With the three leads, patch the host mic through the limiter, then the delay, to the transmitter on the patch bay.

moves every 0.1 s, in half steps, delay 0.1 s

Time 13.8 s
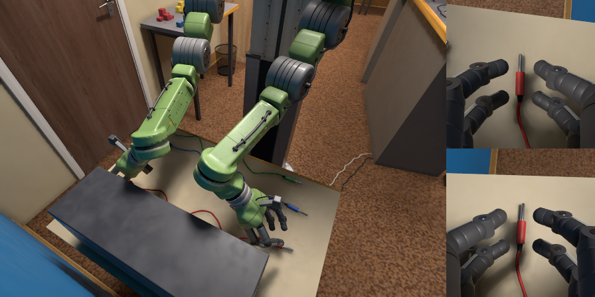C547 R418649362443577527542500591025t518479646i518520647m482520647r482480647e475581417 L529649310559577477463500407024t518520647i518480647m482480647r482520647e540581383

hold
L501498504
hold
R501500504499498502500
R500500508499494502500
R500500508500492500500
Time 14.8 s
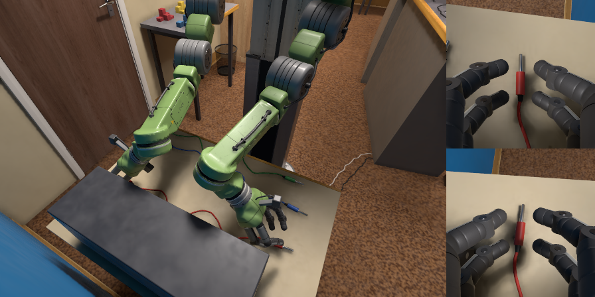C547 R418649363441577525539500592025t518479646i518520647m482520647r482480647e475584420 L529649310559577477463500407024t518520647i518480647m482480647r482520647e540581383

R500516500 L504518501498500499500
R501534498 L504536501
R501542498 L502542501
R502536501498500499500t500503500i500497500m500497500r500503500 L500534500t500497500i500503500m500503500r500497500
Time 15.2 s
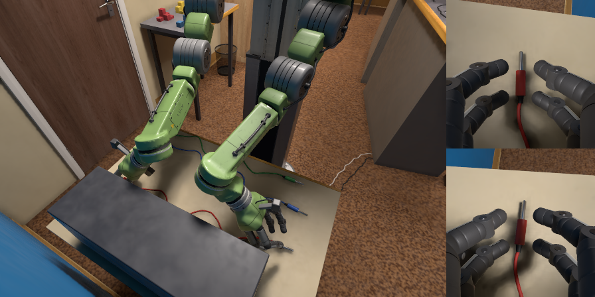C547 R417654362441577525539500592025t518479646i518520647m482520647r482480647e475582418 L529654310559577476463500407024t518520647i518480647m482480647r482520647e539581382

R501526502t500505500i500495500m500495500r500505500 L501526502t500495500i500505500m500505500r500495500
R501516504i500495500m500495500r500505500 L503516505t500495500i500505500m500505500r500495500
R501506504t500505500i500495500m500495500r500505500 L503506505t500495500i500505500m500505500r500495500
Rt500505500i500495500m500495500r500505500 L503500505500500500500t500495500i500505500m500505500r500495500
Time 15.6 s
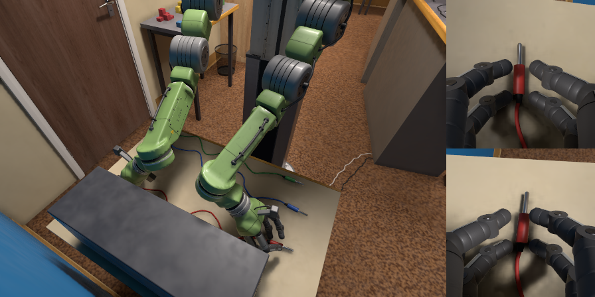C547 R417659361441577525539500592016t518484646i518516647m482516647r482484647e474579414 L529659310559577476463500407015t518515647i518484647m482484647r482516647e537579379

Rt500505500i500495500m500495500r500505500 Lt500495500i500505500m500505500r500495500
Rt500505500i500495500m500495500r500505500 Lt500495500i500505500m500505500r500495500
Rt500505500i500495500m500495500r500505500 Lt500495500i500505500m500505500r500495500
Rt500505500i500495500m500499500r500505500 Lt500495500i500505500m500505500r500495500
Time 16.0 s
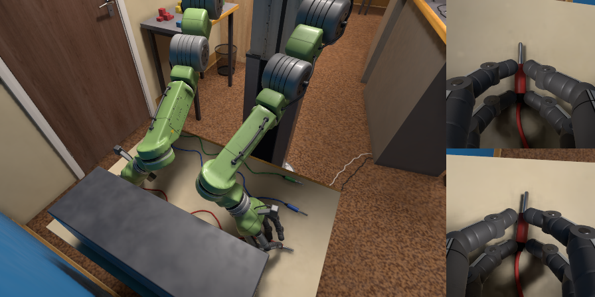C547 R417659362441577524539500592004t518490647i518510647m482512647r482489647e474578414 L529659310559577476463500407002t518509647i518490647m482489647r482511647e536578379

Rt500505500i500495500r500500499 Lt500498500i500503500m500501500r500499500
Rt500506496i500489494m500487494r500513494 Lt500495497i500508496m500509496r500491496
Rt500517489i500474483m500471484r500528483
Rt500512493i500481489m500479490r500521490 Lt500496498i500506497m500507497r500493497
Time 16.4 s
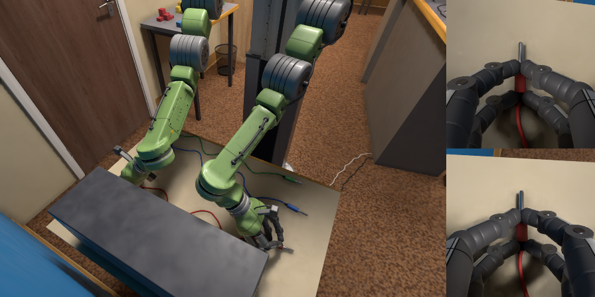C547 R417659362441577524539500592000t518494646i518506646m482510646r482492646e473578414 L529659310559577476463500407000t518506646i518493646m482491647r482510647e536578379

Rt500511495i500484492m500481492r500518492 Lt500493498i500510496m500511496r500488496
Rt500512495i500483491m500479491r500520491 Lt500492497i500511495m500513495r500487495
Rt500513494i500481490m500478490r500521490 Lt500491496i500512494m500514494r500486494
R501500504t500514493i500480489m500477488r500522488 Li500514494m500515494r500485494
Rt500514492i500479488m500476487r500523487 Lt500490495i500515493m500516493r500484493
Rt500515491i500478487m500475486r500524486 L503496505t500489495i500516492m500517492r500482492
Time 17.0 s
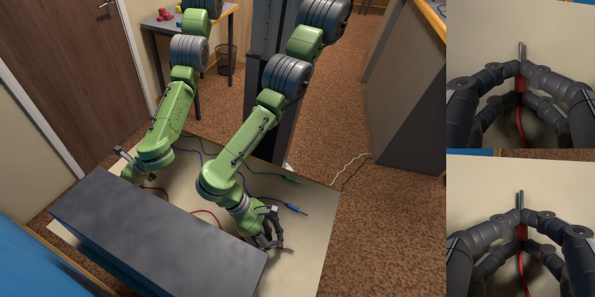C547 R417659362441577524539500592000t518495646i518505645m482510646r482493646e473578414 L529659310559577476463500407000t518505646i518494646m482491647r482509647e536578379

Rt500516491i500476486m500473485r500525485 L500476506500502500500t500488494i500517491m500518491r500481491
Rt500516491i500475486m500472485r500526485 L494452507500510500500i500518491m500520490r500480490
Rt500517491i500474485m500471484r500527484 L488444513500526500500t500487493i500520490m500521489r500479489
Rt500518490i500473484m500470483r500529483 L483450518501540498500t500486493i500521489m500522489r500478489
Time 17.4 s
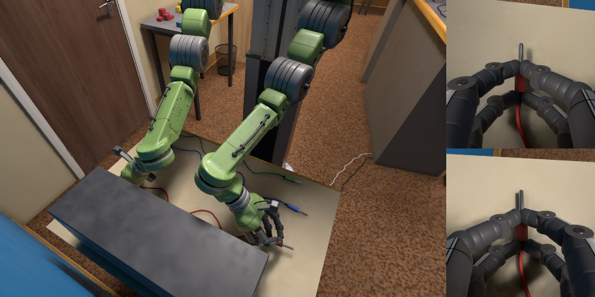C547 R417659361441577525539500592000t518495645i518505645m482510646r482493646e473578414 L528653310557577473458500409000t518505646i518494646m482492647r482509647e539582383

Rt500519489i500472482m500469482r500530481 L480464522499548498500t500485492i500522488m500523487r500477487
Ri500471482m500468481r500531481 L476472519499550498500i500523488m500524487r500475487
Rt500520488i500470481m500467480r500532480 L476484519501550498500t500484491i500524486m500526486r500474486
R503496505t500521487i500469479m500466479r500533478 L475488518500550500500t500483491i500525486m500527485r500473485
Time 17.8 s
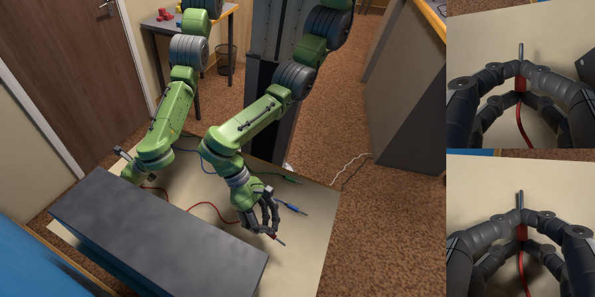C547 R417659361441577524539500592000t518495645i518505645m482510646r482493646e473578414 L522646314544577453427500432000t518505646i518494646m482492647r482508647e549592399

R507474504t500522487i500468479m500465478r500534478 L475494518500550500500t500482490i500526485m500528484r500472484
R516446502499494502500t500523486i500467477m500464476r500535476 L475494518500550500500t500481489i500527483m500529483r500471483
R533424499499478502500t500523485r500536475 L475496518500550500500i500528483m500530482r500470482
R552420497500464500500t500524484i500466475m500462474r500537474 L475498518500550500500t500480488i500529482m500531481r500469481
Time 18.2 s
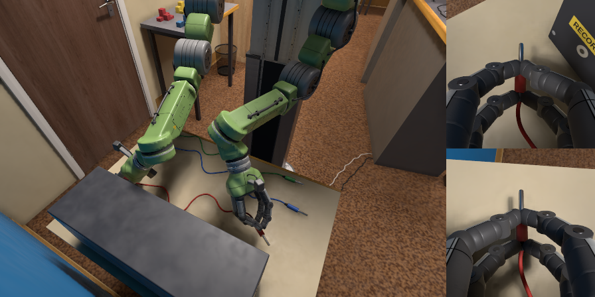C547 R419653361440577522536501593000t518496645i518505645m482510646r482493646e475583418 L517646316527577442409501458000t518504646i518494646m482492647r482508647e555596406

R564426492502456501500i500465474r500537473 L475500516498550499500t500479488i500530481m500532480r500468480
R567438489501452502500t500525484i500464473m500461472r500538472 L474500514500550500500t500478487i500531480m500533479r500467479
R568452485501450502500t500526483i500463472m500460471r500539471 L474504512500550500500t500478486i500532479m500534478r500466478
R569460483502452501500t500526482i500462471m500459470r500540469 L473504509499550502500t500477486i500533478m500535477r500465477
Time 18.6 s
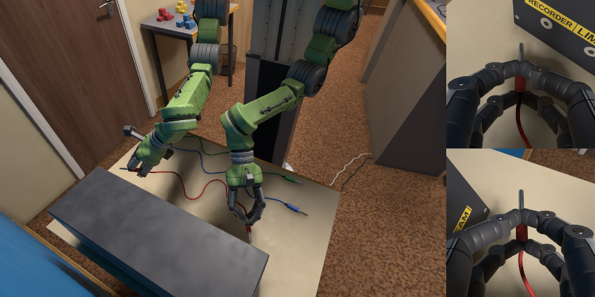C547 R434637358436577499500501600000t518496645i518505645m482510646r482493646e485593435 L510646320502577436400501498000t518504646i518494646m482492647r482508647e563600414

R567466481500452500500t500527482i500461470m500458469r500541469 L473504509499550502500t500476485i500534477m500536476r500464476
R567468481500450500500t500528481i500460469m500457468r500542467 L472504505500550500500t500476484i500535475m500537474r500463474
R567474481500450500500t500528480i500460467m500457466r500542466 L475506502500546500500t500475483i500536474m500538473r500462473
R565478480500450500500t500529480i500459467m500456466r500543465 L476506498499540502500t500474483i500537473m500539472r500461472
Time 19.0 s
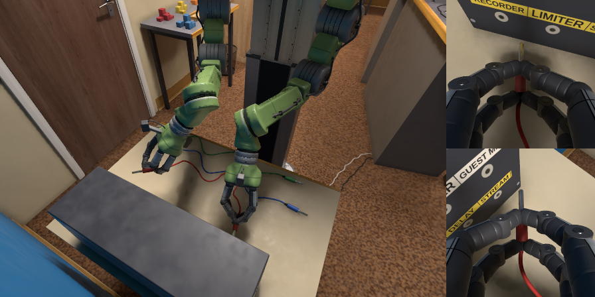C547 R446631353439577480469500595000t518496645i518505645m482510646r482493646e489596441 L504647321483577439404501529000t518504646i518494646m482492647r482508647e566601417

R563482480500452500500t500529479i500458466m500455465r500544464 L481506493499532502500i500538472m500540471r500460471
R562486477500452500500 L484506490500524500500t500473482i500539471m500541470r500459470
R559490474500450500500 L491504494t500473481i500539470m500541469r500459469
R556494476500450500500m500455464 Lt500472481i500540469m500542468r500458468
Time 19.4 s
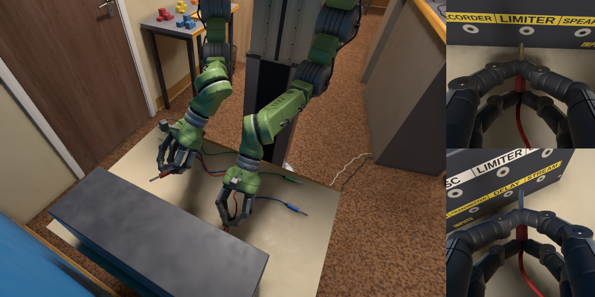C547 R460628347449577461438500579000t518496645i518505645m482510646r482493646e491597447 L500649319470577444412501548000t518503645i518494646m482492647r482508647e567601415

R547496477498454499500 L499500502t500471480i500541468m500543467r500457467
R539500479498460499500 Lt500471479i500542466m500544465r500456465
R525504482500468500500 Lt500470478i500543465m500544464r500455464
R514508487501476498500 Li500543464m500545463r500455463
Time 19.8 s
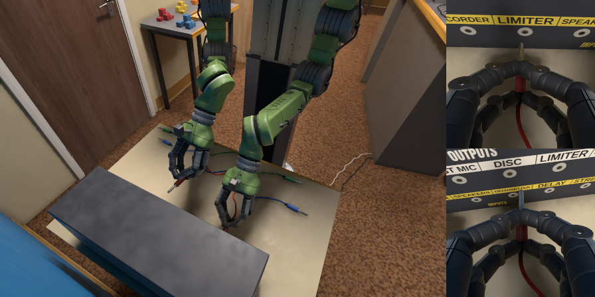C547 R470628341464577447417500556000t518496645i518505645m482509646r482493646e492599450 L500649319470577444412501548000t518503645i518494646m482492647r482508647e566601415

R506504493
R502500499500496500500
hold
hold
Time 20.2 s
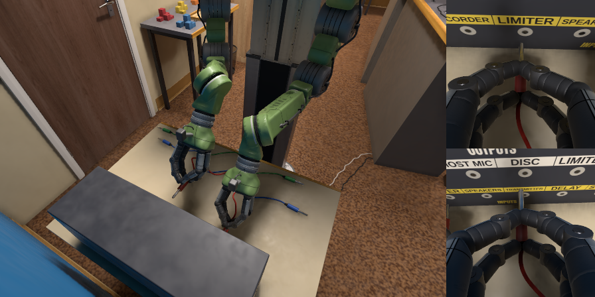C547 R471629340469577444413499549000t518496645i518505645m482510646r482493646e491599450 L500649319470577444412501548000t518503645i518494646m482492647r482508647e566601415

R501498504498500499500 L497492503
L495486505501502502500
R499500502 L492488498
L492494492
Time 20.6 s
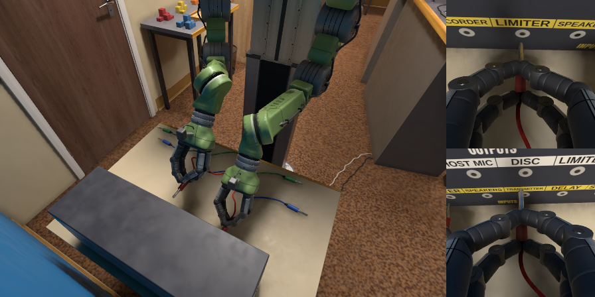C547 R471629340469577444413500548000t518496645i518505645m482510646r482493646e491599450 L499647319469577445413499549000t518503645i518494646m482492647r482508647e566600415

L491498487
L492500490
L495498488
L496498491
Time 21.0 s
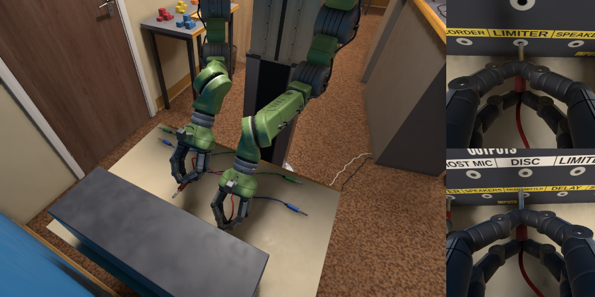C547 R471629340469577444413500549000t518496645i518505645m482510646r482493646e491599450 L497647316469577445413499549000t518503645i518494646m482492647r482508647e565600412

L497498495
hold
hold
hold
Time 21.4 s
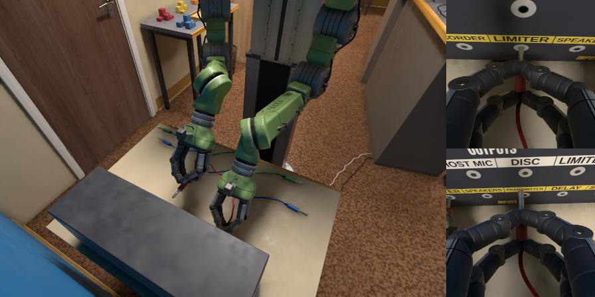C547 R471629340469577444413500549000t518496645i518505645m482510646r482493646e491599450 L496647315469577445413499549000t518503645i518494646m482492647r482508647e564599411

L497500495
L493502486498500499500
L489500480
L487496478498500501500
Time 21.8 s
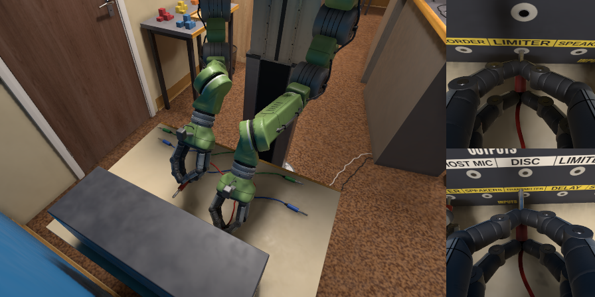C547 R471629340469577444413500549000t518496645i518505645m482510646r482493646e491599450 L496648314469577444413500549000t518503645i518494646m482492647r482508647e563599410

L487496478
L486494476495500503500
L484494473
L486494476
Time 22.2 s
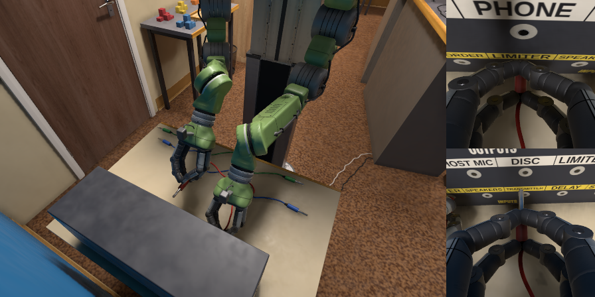C547 R471629340469577444413500549000t518496645i518505645m482510646r482493646e491599450 L494648310468576444413500549000t518503645i518494646m482492647r482508647e560598406

L489492480
L490494483t500470478
L496496493496500501500
L501496502500500500500
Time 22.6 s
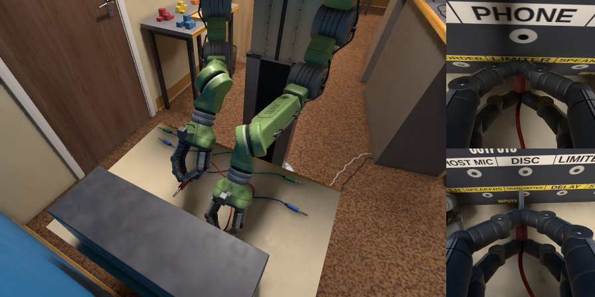C547 R471629340469576444413500549000t518496645i518505645m482510646r482493646e491599450 L493648310469577444413500548000t518503645i518494646m482492646r482509647e559598405

L503498505
hold
hold
hold
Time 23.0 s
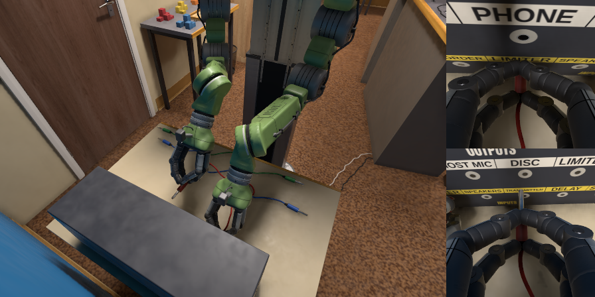C547 R471629339469577444413500549000t518496645i518505645m482510646r482493646e491599450 L493648310469577445412499548000t518503645i518494646m482492647r482508647e560598406

hold
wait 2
L499498502t500473481i500539469m500541468r500458468
L500498500t500489492i500521486m500523485r500477485
Lt500510500i500495499m500498498r500502498
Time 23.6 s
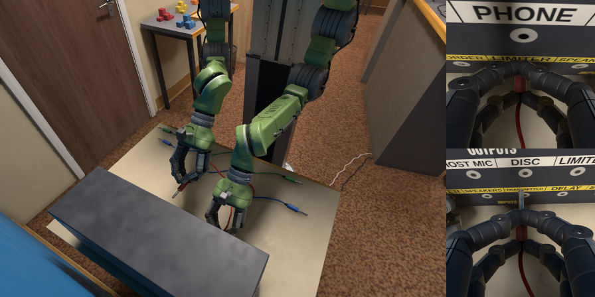C547 R471629340469577444413500549000t518496645i518505645m482510646r482493646e491599450 L494648310469577445413499548000t518503645i518494646m482492647r482508647e560598406

L501496502t500516501i500485501m500488500r500512500
L504490509t500514502m500486501r500514501
L507482514
L517468521500498500500m500496500r500504500
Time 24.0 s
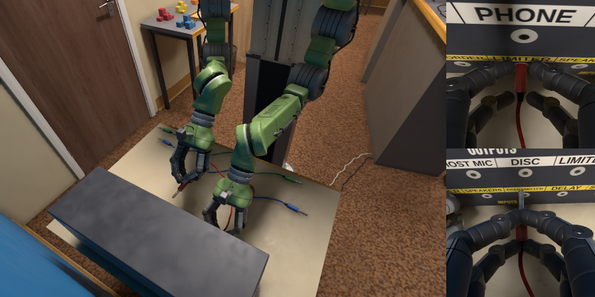C547 R471629340469577444413500549000t518496645i518505645m482510646r482493646e491599450 L494647310469577445412499548017t518518646i518484646m482483646r482517646e561598407

R503498503 L532456527500496500500
R516496496 L555454527500492500500m500501500r500499500
R528494487 L572458525500492500500
R542494476 L580468519501492498500
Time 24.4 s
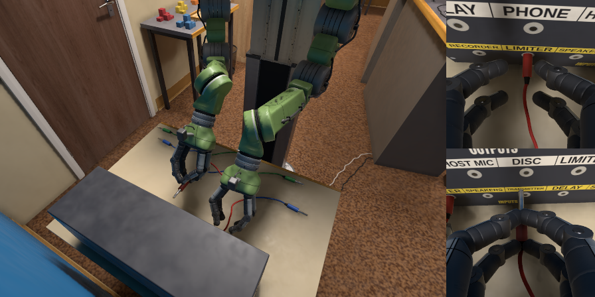C547 R472629339469577444413500549000t518496645i518505645m482510646r482493646e492599450 L500640315470577444411499546024t518520647i518480646m482479646r482521646e565599412

R549496470 L576480512501494498500
R544504466502500499500 L563488504
R534510466 L547492504500496500500
R518514472 L526494503
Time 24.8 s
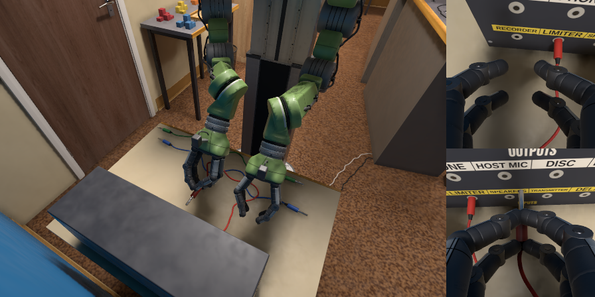C547 R481629333469577444413500549000t518496645i518505645m482510646r482493646e494596443 L516635317473577443409500543024t518520647i518480647m482480646r482521647e572599419

R505514481
R498508491
hold
hold
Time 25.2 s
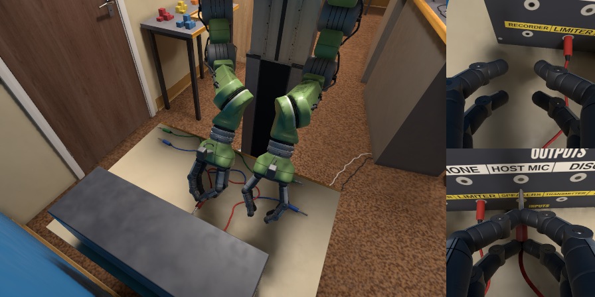C547 R483632328469578445413500549000t518496645i518505645m482510646r482493646e495595439 L519634317473577442409499541024t518520647i518480647m482480646r482521647e573599420

hold
R499498502
hold
R495498495
R490498489498498499500
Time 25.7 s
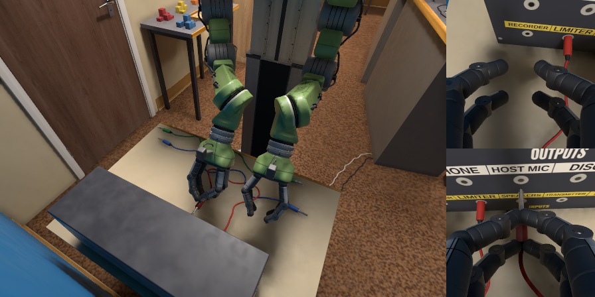C547 R483632328469577445413500549000t518496645i518505645m482510646r482493646e495595439 L519634317474577442409500541024t518520647i518480647m482480646r482521647e573599420

R491498487
R494498490
R494498492
R494498492
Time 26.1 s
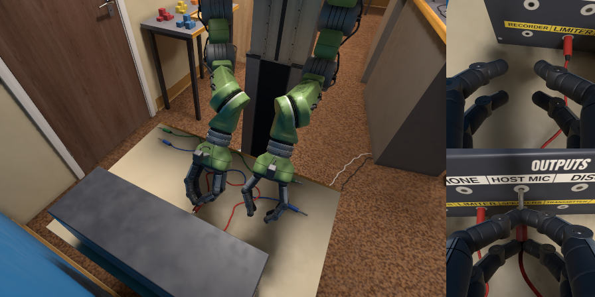C547 R482632325470577444412500548000t518496645i518505645m482510646r482493646e495594437 L519634317474577442409500541024t518520647i518480647m482480646r482521647e573599420

R495498495
hold
hold
hold
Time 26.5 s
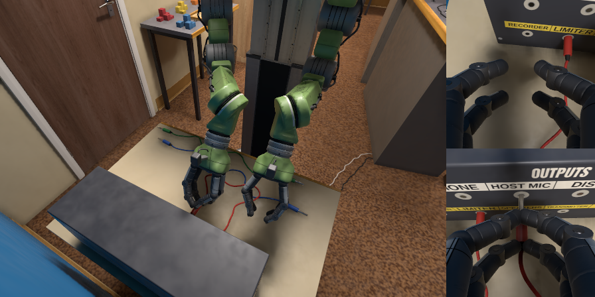C547 R481632323470577444412500548000t518496645i518505645m482510646r482493646e494593435 L519634317474577442409500541024t518520647i518480647m482480646r482521647e573599420

R495494495
R491490487499500502500
R488490482498500501500
R487492478
R488496476498500501500
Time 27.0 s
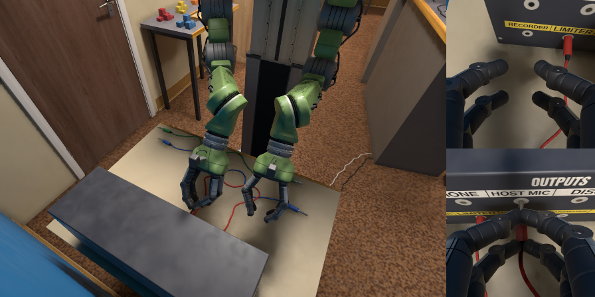C547 R479631321469577444412500548000t518496645i518505645m482510646r482493646e494592433 L519634318474577442409500541024t518520647i518480647m482480646r482521647e573599420

R484492473495500503500
R482494473
R484492475495500503500
R487490478
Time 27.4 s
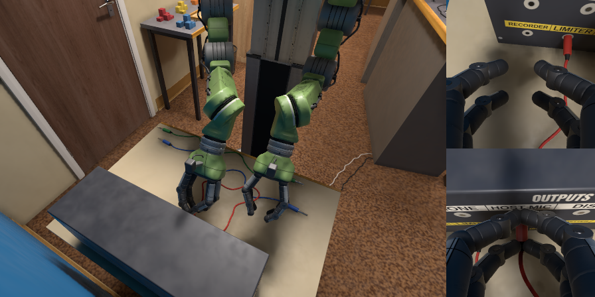C547 R478631318469577444412500548000t518496645i518505645m482510646r482493646e493590430 L519634318474577442409500541024t518520647i518480647m482480646r482521647e573599420

R489492480
R494492490496500501500
R499494502498500499500
R499496504
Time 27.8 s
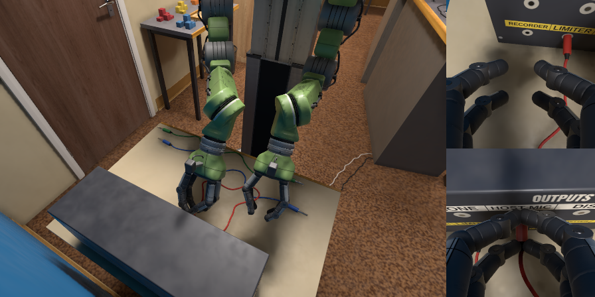C547 R478631318469577444412500548000t518496645i518505645m482510646r482493646e493590430 L519634318473577442409500541024t518520647i518480647m482480646r482521647e573599420

hold
hold
R499494502
R499496502500500500500i500459466m500456465r500543465
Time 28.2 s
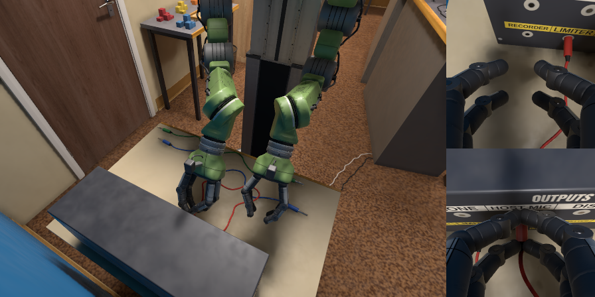C547 R478631318469577444412500548000t518496645i518505645m482510646r482493646e493591430 L519634317474577442409500541024t518520647i518480647m482480646r482521647e573599420

R498496499t500519487i500469478m500466477r500533477
R498496499t500500497i500494494m500489493r500509493
Rt500485502i500513501m500508500r500489500
R499494502t500485502i500516502m500512500r500486500
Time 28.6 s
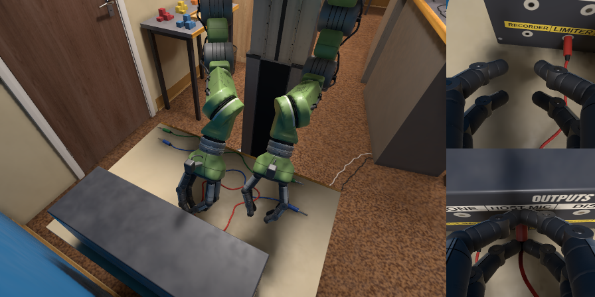C547 R478631318470577444412500548000t518494644i518505645m482510646r482492646e493591430 L519634317474577442409500541024t518520647i518480647m482480646r482521647e573599420

R502488507m500514502r500485502
R507484514m500508501r500492501
R512466524m500502500r500498500
R514456535500502500500m500499500r500501500
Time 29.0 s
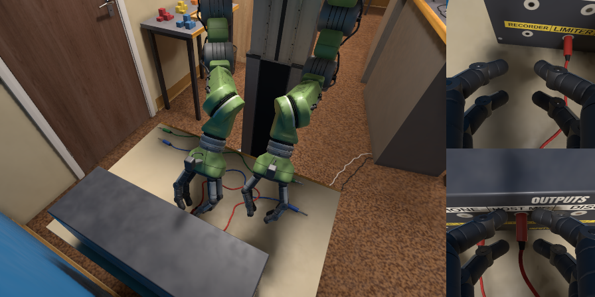C547 R478629319469577444412500548024t518480646i518519646m482522647r482478646e494591431 L519634317474577442409500541024t518520647i518480647m482480646r482521647e573599420

R512468547500510500500
R505488559500522500500
R489502574500534500500
R475506586500544500500
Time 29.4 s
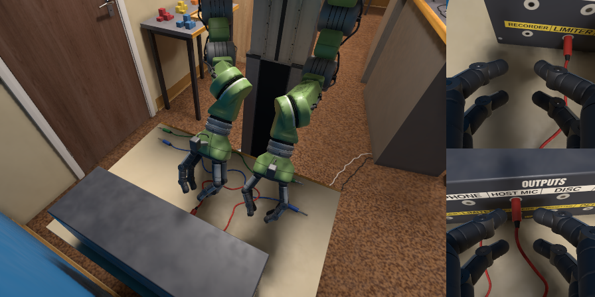C547 R480623328466577446416500554025t518479646i518520646m482521647r482479646e495593437 L519634318474577442409500541024t518520647i518480647m482480646r482521647e573599420

R463510594502550501500
R456512596502550501500
R452516595500550500500 L505498505498488499500
R449518592500550500500 L510498511498476499500
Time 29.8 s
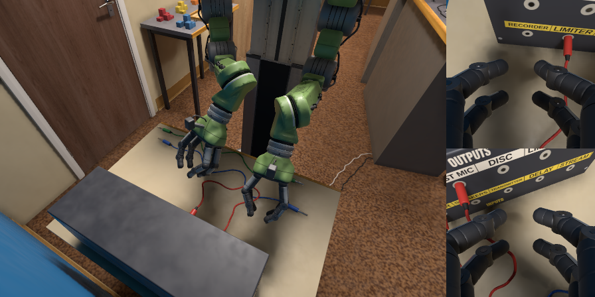C547 R472625349449577462441501581025t518479646i518520646m482521647r482479646e495597448 L519634317474577442409500541024t518520647i518480647m482480646r482521647e573600420

R448520594502550501500e491514533 L518500517500462500500
R448522594502550501500e490514530 L525502523500454500500
R448526594502550501500e489510532 L528502526500450500500
R449528592502550501500e490506530 L530504527500450500500
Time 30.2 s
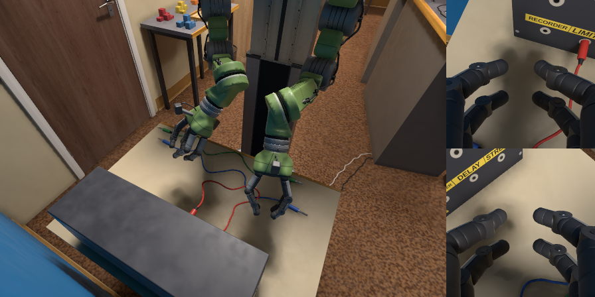C547 R463629366440577479467501595025t518479646i518520646m482521647r482479646e494599454 L523635320488577437402500518024t518520647i518480647m482480646r482521647e573600422

R449532592502550501500e490508528 L532508529500450500500
R449536590502550501500 L534510530500450500500
R451540591502550501500 L534508530501450498500
R456544588502548501500 L534510530501450498500
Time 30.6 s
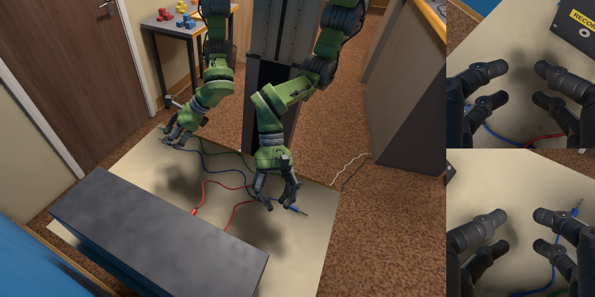C547 R453635386437577500502501600025t518479646i518520646m482521647r482479646e492601461 L531636326511577437402499482025t518520647i518480647m482480646r482521647e573600423

R461546579502544501500 L534514530500450500500
R468544566500540500500 L534518530500450500500
R479540548500532500500 L534520530500450500500
R488534530502522501500 L532524527501450498500
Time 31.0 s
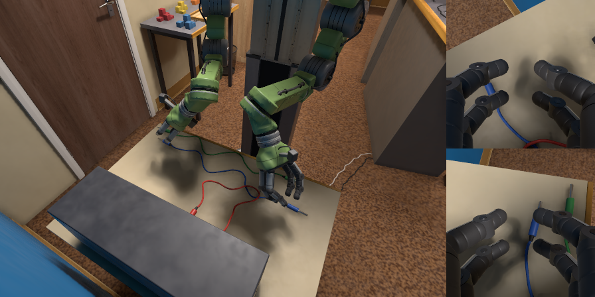C547 R445644402440577520533501594025t518479646i518520646m482521647r482479646e490602466 L538639332532577445414499448025t518520647i518480647m482480646r482521647e571600422

R494520515502512501500 L527526524502454499500
L523530521502460501500
L517530515500468500500
L511530511500478500500
